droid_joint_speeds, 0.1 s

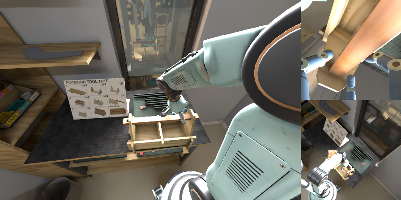R joints 2 1 127 -26 57 29, 308 -106 216, -14 -37 -92, 97 -25 -4, 61, tips 0 -45 146, 31 20 146, -30 17 146. Torso joints 302. Base. Camera 45 181 696, 65 -25 -72, -37 -93 0

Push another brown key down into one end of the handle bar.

[0.00, 0.00, 0.00, 0.00, 0.00, 0.00, 0.58, 0.000, 0.018, 0.002, 0.000, 0.000, 0.000, 0.000, 0.000, 0.000, 0.000, 0.000, 0.000, 0.00]
